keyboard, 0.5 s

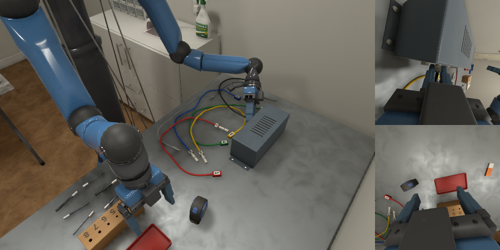R -109 564 261, 14 98 -17, -69 -2 -72, 94. L 219 700 706, -13 57 -81, -42 -78 -47, 17. Base. Camera 1553, -3 71 70, 100 5 0

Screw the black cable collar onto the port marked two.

L> d1 f1 i32 l29 x4
